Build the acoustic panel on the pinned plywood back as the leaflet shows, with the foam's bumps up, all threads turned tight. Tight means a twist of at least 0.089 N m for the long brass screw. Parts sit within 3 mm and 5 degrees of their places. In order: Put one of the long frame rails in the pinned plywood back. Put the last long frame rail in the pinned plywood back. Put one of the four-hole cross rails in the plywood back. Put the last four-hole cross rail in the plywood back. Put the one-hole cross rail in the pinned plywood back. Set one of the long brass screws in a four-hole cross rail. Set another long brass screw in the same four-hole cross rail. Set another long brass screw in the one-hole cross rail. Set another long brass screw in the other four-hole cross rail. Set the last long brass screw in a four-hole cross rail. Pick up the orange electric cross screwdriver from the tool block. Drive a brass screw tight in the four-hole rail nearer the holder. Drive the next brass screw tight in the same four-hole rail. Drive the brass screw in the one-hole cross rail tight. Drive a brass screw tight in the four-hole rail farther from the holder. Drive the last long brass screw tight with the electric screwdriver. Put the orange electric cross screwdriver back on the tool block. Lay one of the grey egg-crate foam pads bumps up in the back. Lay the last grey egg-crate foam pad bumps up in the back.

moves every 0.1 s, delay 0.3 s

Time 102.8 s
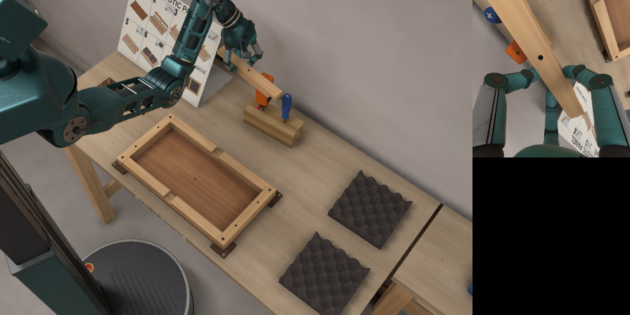C557 R504764508507600503404506527036t500475652i523514655m477513651e452750472

R498501495503505496500
R495502492506509494500
R495503490509512493500
R495505489510513492500
R496506488510513492500
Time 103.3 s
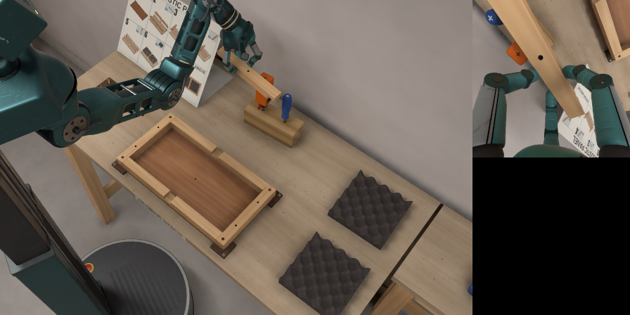C557 R504764508510599505405508530036t500475652i523514655m477513651e451752471

R496507488511513492500
R495507488511513492500
R495507488512513493500
R495507489512513494500
R495508489513512494500
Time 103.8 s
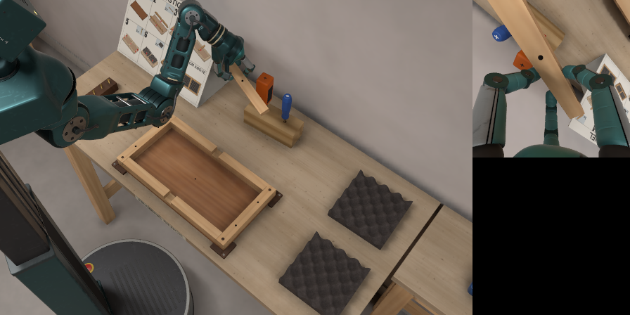C557 R502767502528594520417513554036t500475652i523514655m477513651e445764465

R496509489513512494500
R496510489513511495500
R496511489514511495500
R496511490515511496500
R497510491515511497500
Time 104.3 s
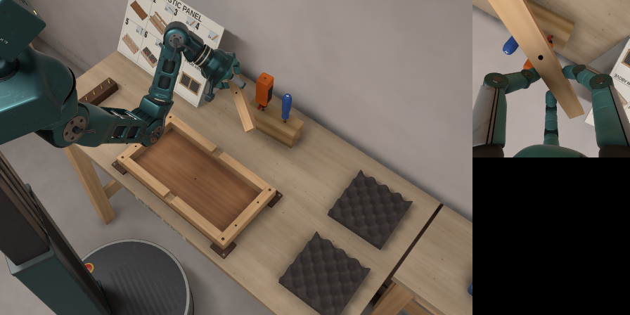C557 R500771496545583533434507574036t500476652i524514655m477513651e437775456

R499510492515511498500
R501510494515511500500
R502509496516510501500
R503509497516510502500
R503508497516510503500
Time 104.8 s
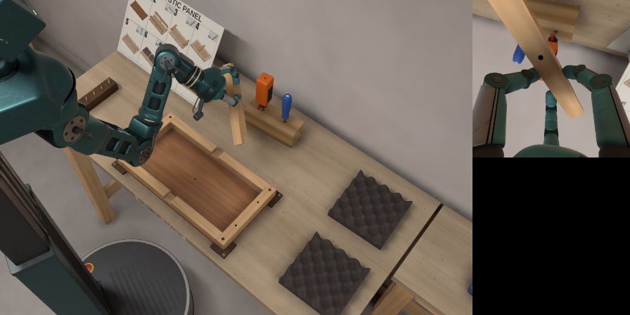C557 R499777491559568543451488586035t500476652i524514655m477513651e429783445

R504508498516509504500
R505507500516509505500
R506507501515509506500
R506507501515509507500
R506507500515509507500
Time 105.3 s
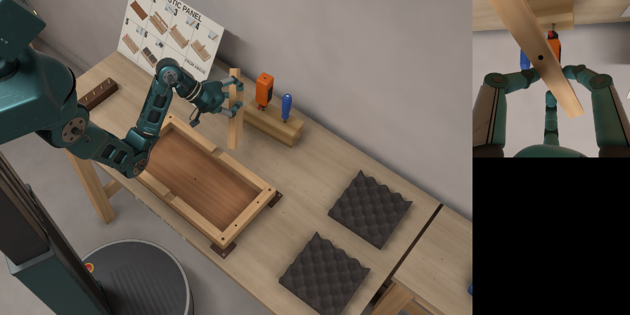C557 R501781490565556551468459586035t500476652i524514655m477513651e427786439

R506507500515508508500
R505507499515508509500
R505507498514509510500
R504508498514509510500
R504508498513509510500
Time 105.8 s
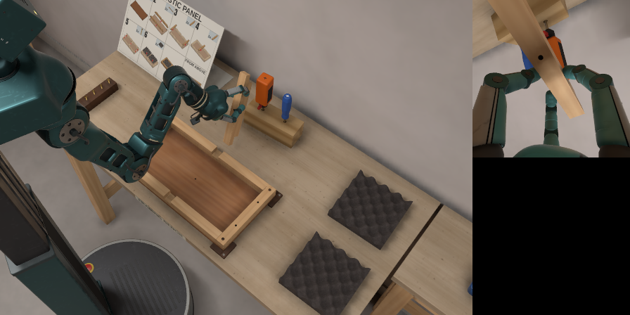C557 R504785491568549555489433573035t500476652i524514655m477513651e428787436

R504508497513509510500
R504507496513508511500
R503508496513508511500
R503508496512509511500
R502508496512509512500
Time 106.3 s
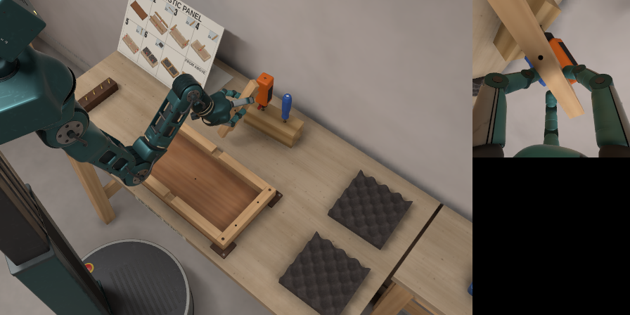C557 R507789490568547556515416553035t500476652i524514655m477513651e429787433

R502507495512509512500
R502507495511509511500
R502505497507505507500
hold
hold
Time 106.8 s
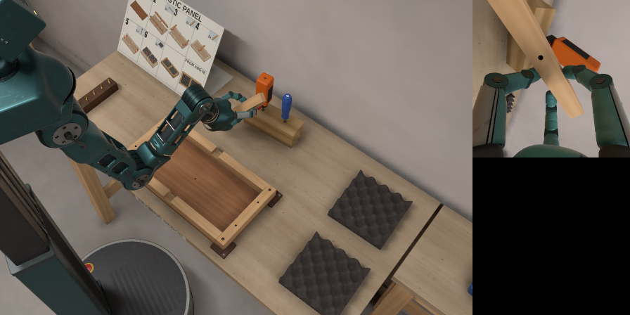C557 R508794487568549555540413527035t500476652i524514655m477513651e431787430

hold
R500502498505504505500
R500506495510509510500
R500507493511510512500
R499506493511510513500
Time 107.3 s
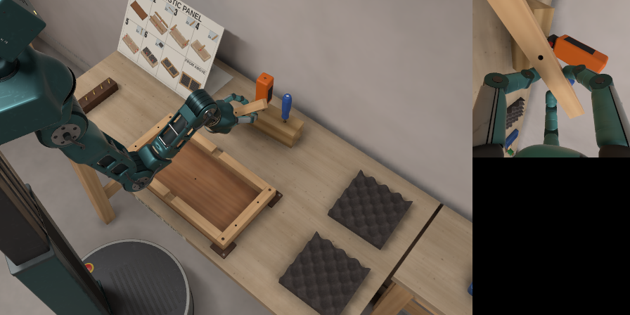C557 R509795487567549555547414520035t500476652i524514655m477513651e431787429

R498505492510510513500
R497505492509510513500
R495504492509510513500
R494503492509510513500
R492503491508511514500
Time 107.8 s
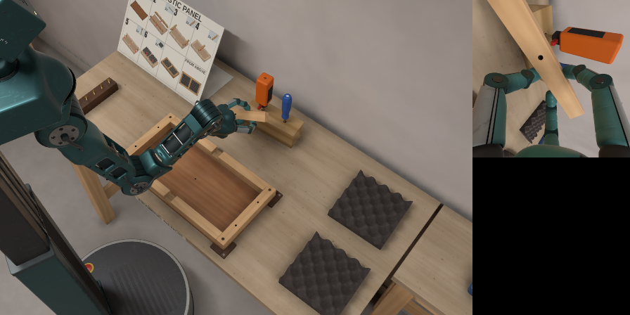C557 R508799483566554553566425494035t500476652i524514655m477513651e431788426

R492502490507511514500
R491502491507511514500
R490502490507512514500
R489501490506512513500
R489500489505512513500
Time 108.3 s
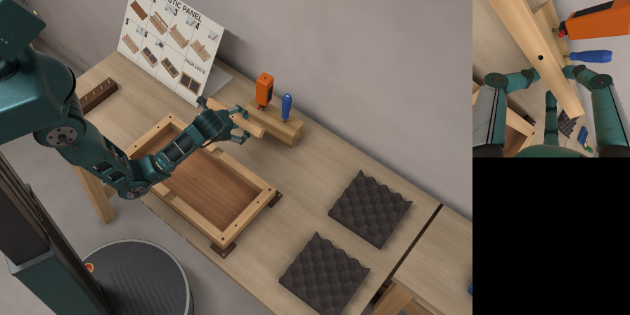C557 R505801478561562549579447469035t500476652i524514655m477513651e430789423

R488500489505512514500
R487500489504513514500
R486499489504513513500
R485499489503513513500
R485498488503514513500
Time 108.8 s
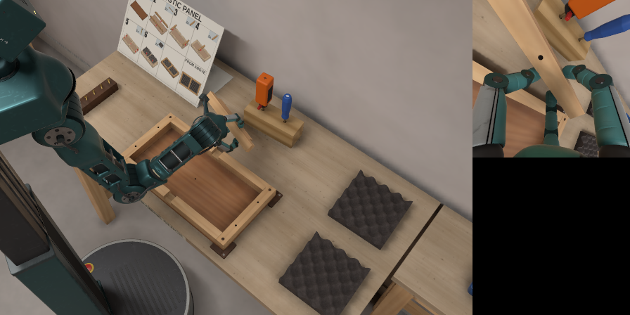C557 R498802472554572543579472446035t500476652i524514655m477513651e427790421

R484498488502514513500
R484498488501514513500
R483498488501514513500
R483498487501515512500
R483498487500515512500
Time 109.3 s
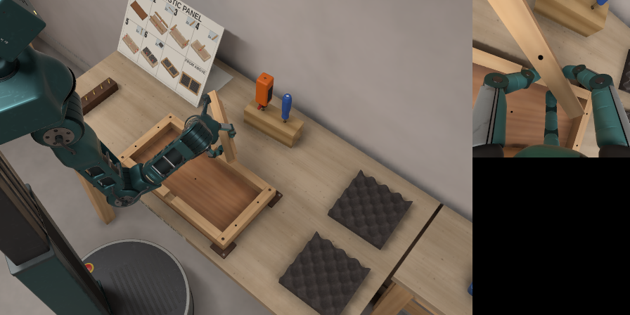C557 R490801466545583534566495425035t500476652i524514655m477513651e423791418

R483499488500515512500
R482500488499515511500
R483501488498516510500
R483501488498516510500
R482503488498516510500
